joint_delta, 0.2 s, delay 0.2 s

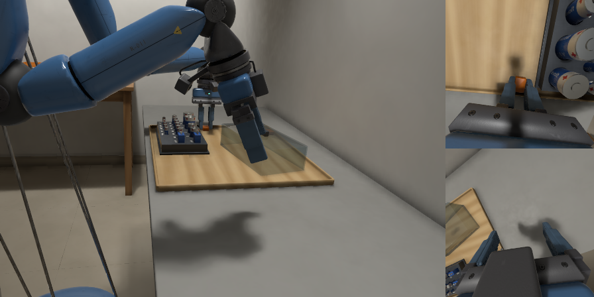R joints 1 -5 125 0 -96 18, 472 -221 938, 42 -1 -91, -29 -95 -12, 94. L joints 24 16 77 7 -98 63, 495 369 802, -1 -14 -99, -100 8 0, 21. Torso joints 713. Base. Camera 272 -781 1121, 23 92 -32, 97 -22 7

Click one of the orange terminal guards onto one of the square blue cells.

R500500500500500500500 L489485553501473517479 B500500500
